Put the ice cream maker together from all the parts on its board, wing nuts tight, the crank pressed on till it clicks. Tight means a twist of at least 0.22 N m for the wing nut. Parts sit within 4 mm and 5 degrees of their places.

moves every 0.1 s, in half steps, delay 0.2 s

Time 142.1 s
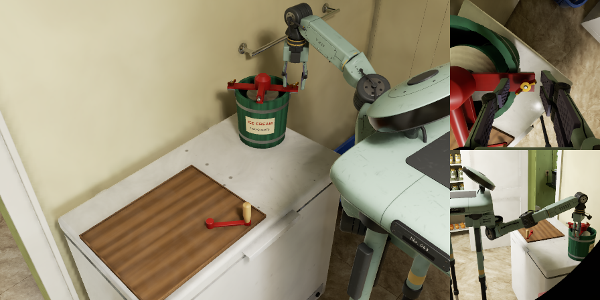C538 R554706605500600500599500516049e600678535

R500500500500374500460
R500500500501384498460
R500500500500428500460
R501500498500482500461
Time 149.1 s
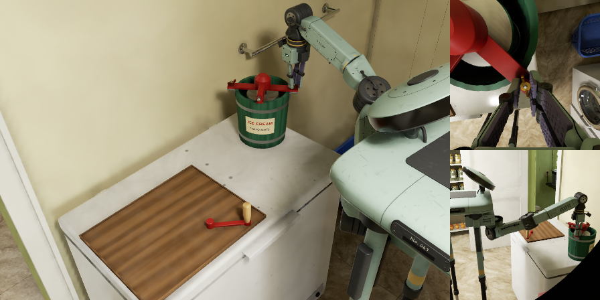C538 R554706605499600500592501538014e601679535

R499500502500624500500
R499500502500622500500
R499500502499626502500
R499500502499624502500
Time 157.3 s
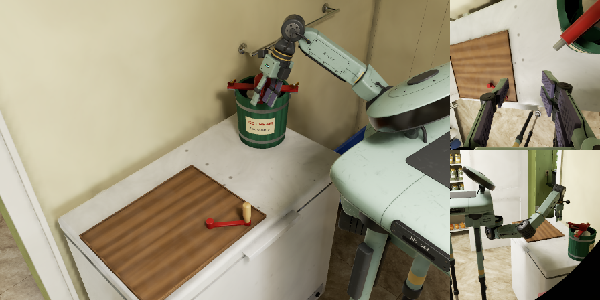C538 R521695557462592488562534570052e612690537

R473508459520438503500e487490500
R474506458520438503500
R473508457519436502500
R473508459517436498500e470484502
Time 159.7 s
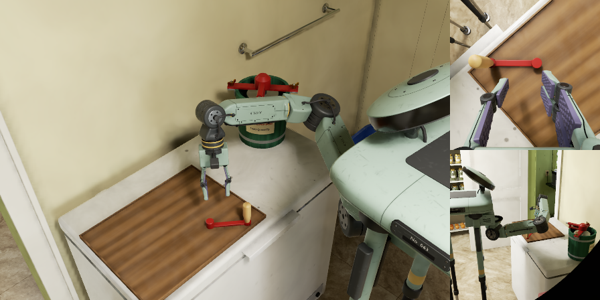C538 R482739497502597475400500492052e562699542

R493516490
R498504499
hold
hold
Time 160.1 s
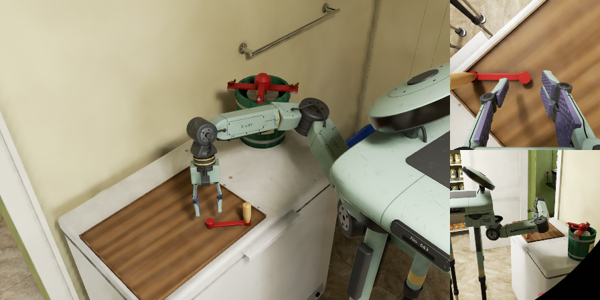C538 R478745492502597475400500493052e559701542

R500518497
R500536493
R500544493
R501538496
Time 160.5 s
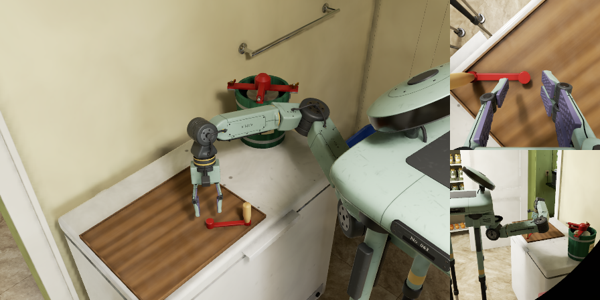C538 R478747491501597475400500493052e559703542

R502532497
R501524498
R498514499
R498506499500498500460
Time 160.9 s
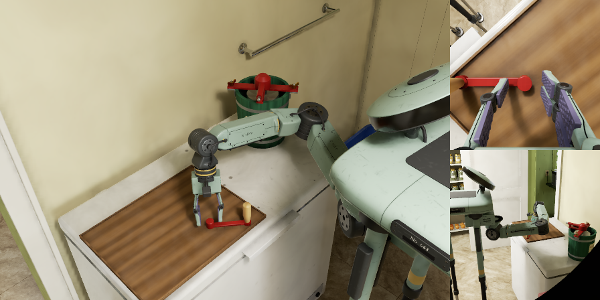C538 R478755490501597475400500493052e559706543

R500504500500498500460
R500504500500500500460
R500502500500500500460
R500500500500500500463
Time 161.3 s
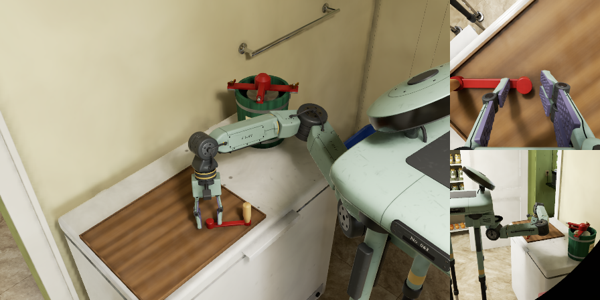C538 R478757490502597475400500493037e559707543

hold
hold
R503482510504504501500
R507462520510508500500
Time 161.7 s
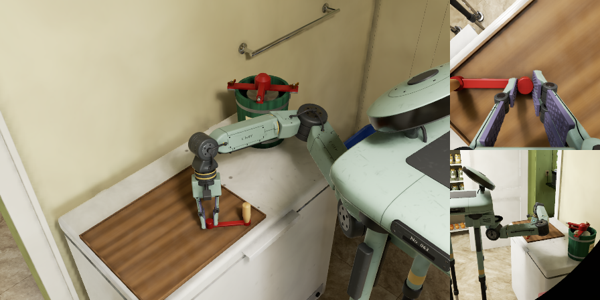C538 R478757490502597475400500493024e559707543

R522446544524520501500
R537440564538532499500
R546440575547540501500
R546442578552544507500e551428483
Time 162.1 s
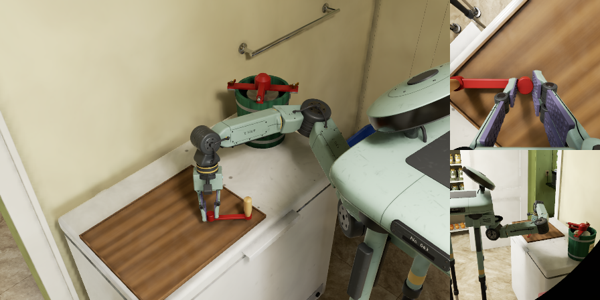C538 R481749497498599487400499503023e565695542

R543448576553546513500e547448485
R540450573553548516500e537468491
R538452569554548521500e534464486
R537454566553546526500e535458481
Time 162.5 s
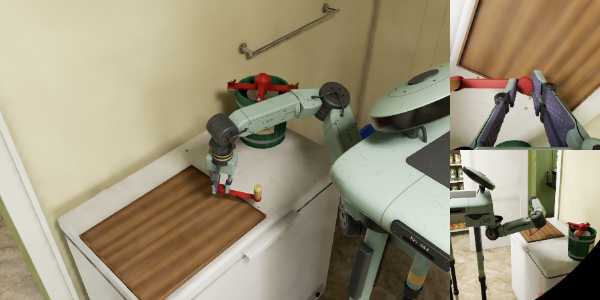C538 R491736515493595529408482535023e575683539

R536456565551542529500e529476489
R536454565550540531500e526484492
R536454568550538533500e528474486
R538454569550536536500e530466480
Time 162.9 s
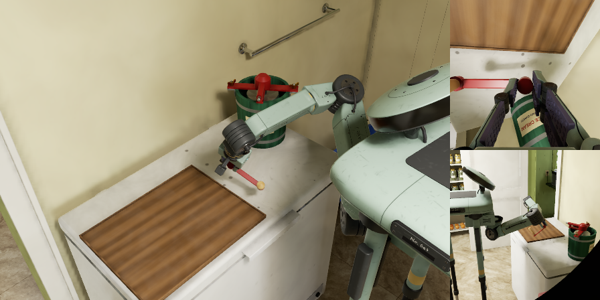C538 R498728527489578561427452548023e582678537

R538452572552532540500
R542450577553528543500e536496495
R544450581550522543500e545520507
R548452585550518546500e554518501
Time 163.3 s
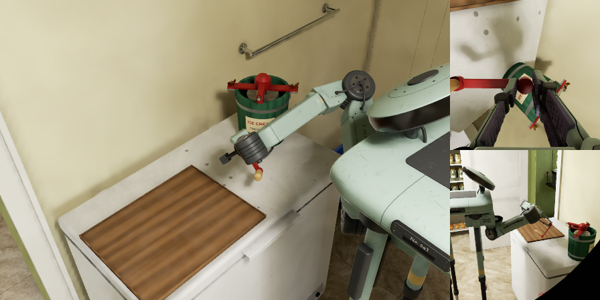C538 R507716544490542590461415535023e590673534

R550458583547512544500
R547464577539506538500
R537478561528502526500
R523488543516502515500
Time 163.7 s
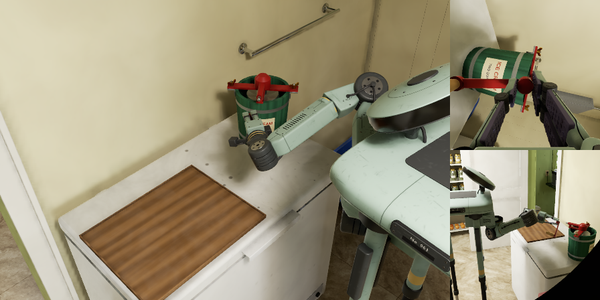C538 R516708559491511599490401510023e602676533

R509496522
R501498508502500501500
hold
hold
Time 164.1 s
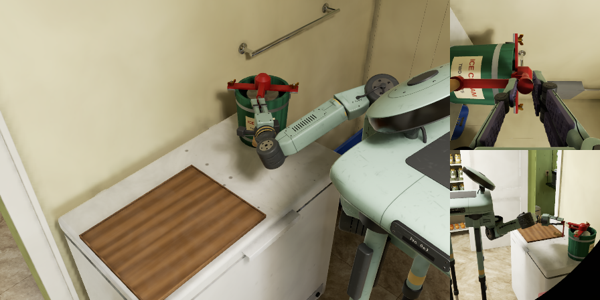C538 R520706567491499600500400499023e606676532

hold
R500502503
R501500508
R503500512
R503500512
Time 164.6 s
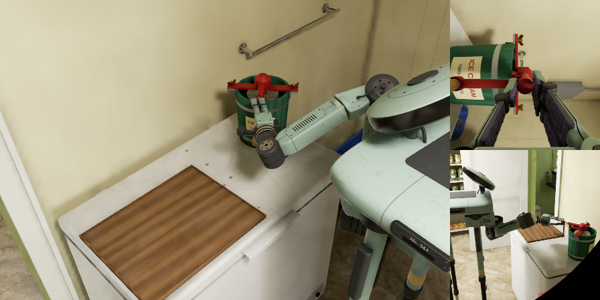C538 R520706568491499600500400499023e607676532

R503500512
R501500511
R501500511
R503500512
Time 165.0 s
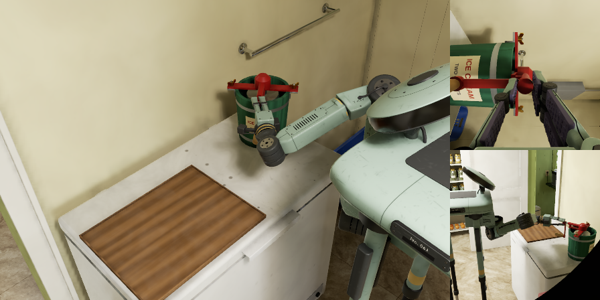C538 R520706570491499600500400499023e608677532

R502500517500500500500
R498500496
hold
hold
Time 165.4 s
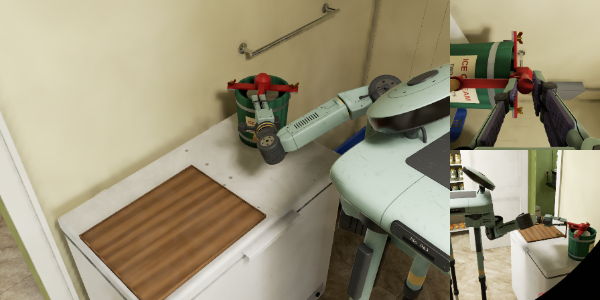C538 R521706572491499600500400498023e609677531

hold
hold
hold
R498502483
R495502471
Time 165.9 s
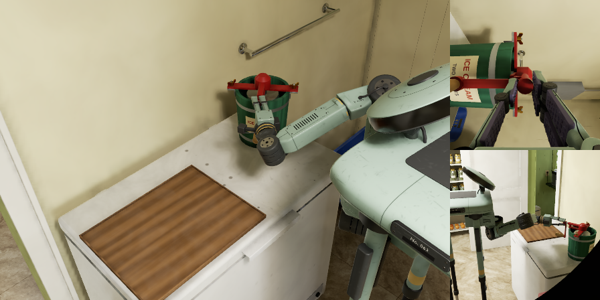C538 R520706571491499600500400499023e608677532

R495498476
R499498492
hold
hold
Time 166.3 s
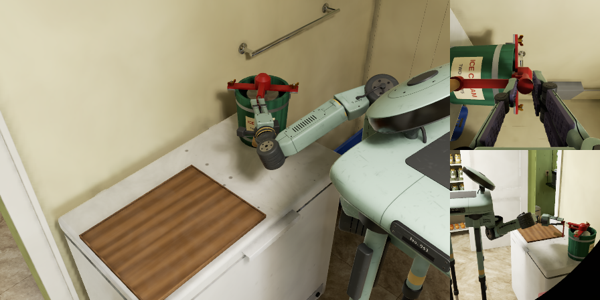C538 R520706567491499600500400499023e606676532

hold
R502498504
R503498510
R501498511
R501498511
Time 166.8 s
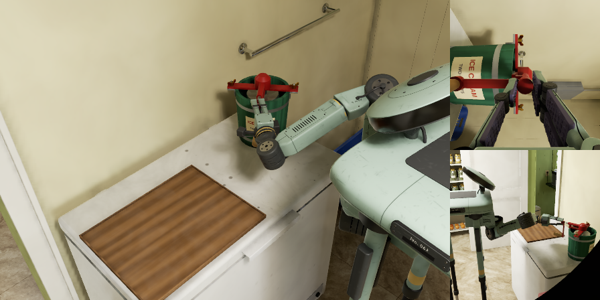C538 R520706567491499600500400499023e607676532

R501498511500498500500
R503500512
R503500512
R501500511
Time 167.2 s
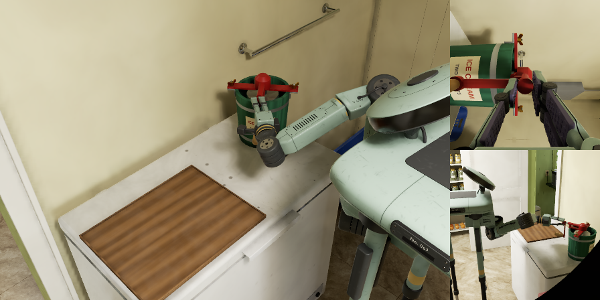C538 R520706570490499600500400499023e609677531

R501500511e508514506
R501500511e510524510
R502500514e513526510
R503500512e511520506
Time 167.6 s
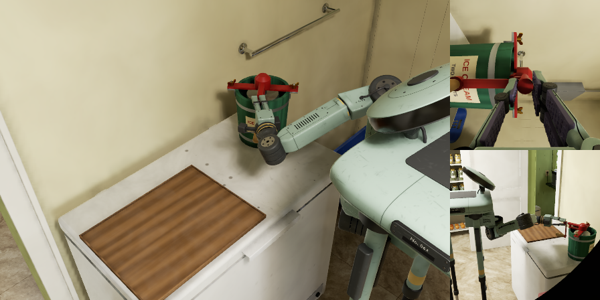C538 R521706572490499599500400499023e610679532

R503500510e506512502
R500500507
hold
R498500499
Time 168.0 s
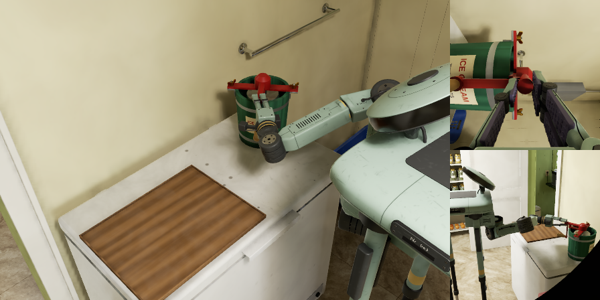C538 R521706574490499599500400499023e612682533

hold
hold
hold
hold
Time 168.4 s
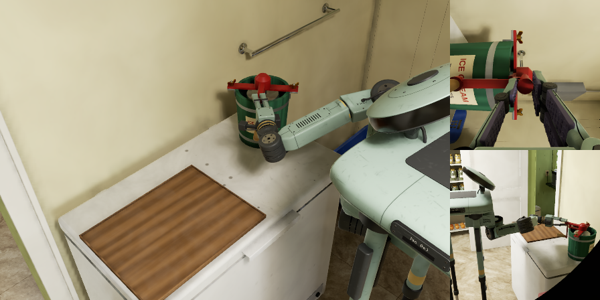C538 R521706574490499600500400499023e612682533

hold
hold
R500500497
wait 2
R500502497500500500527
R498502499
hold
R501500498
R503498490
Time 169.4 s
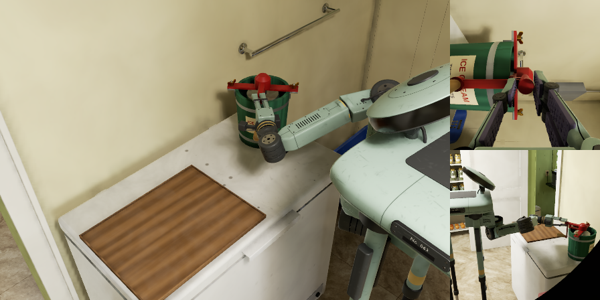C538 R521706574490499600500400499039e611682533

R504498475
R504492452498500499500
R507482432494500498500
R507466422484500498500
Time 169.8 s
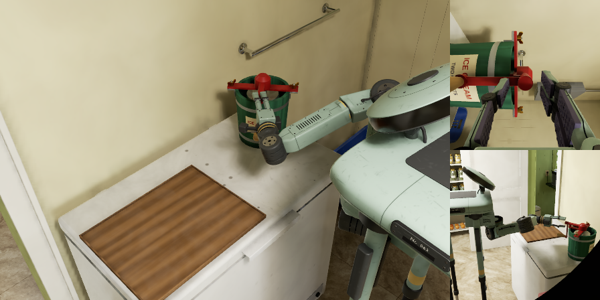C538 R521705567490500599500400500051e611681533

R508456428474502498500
R505458448471502498500
R503466467474502498500
R502478481480500497500
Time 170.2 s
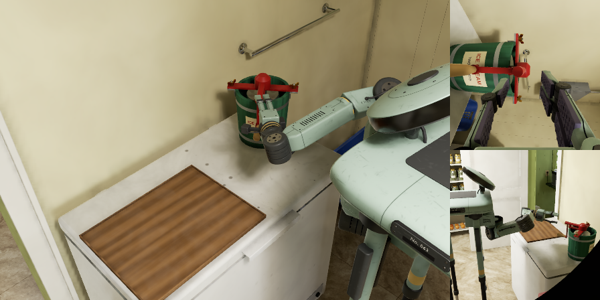C538 R523697554490515598498401515051e610679533

R502486491488500499500
hold
R500498500
R498500499500500500500
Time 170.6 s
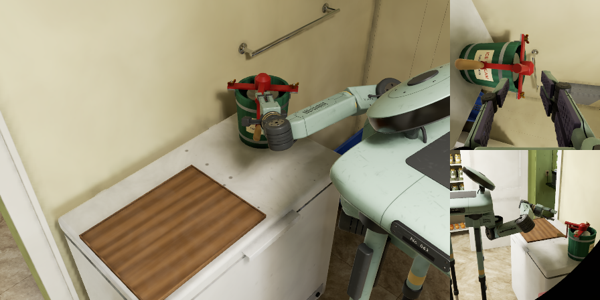C538 R523694552490525596497403524051e610680533

hold
R500500500
hold
hold
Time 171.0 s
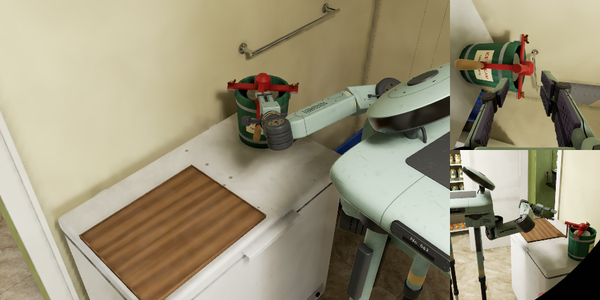C538 R523694552490525596497403524051e610680533

hold
hold
hold
hold
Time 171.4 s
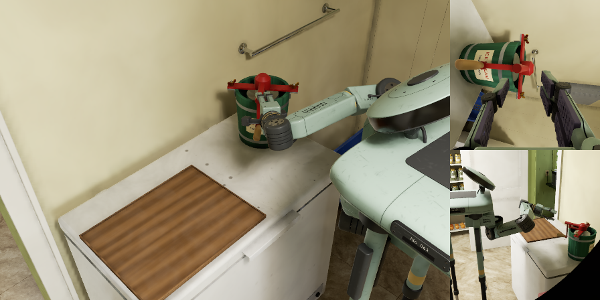C538 R523694552490525596497403524051e610680533

hold
hold
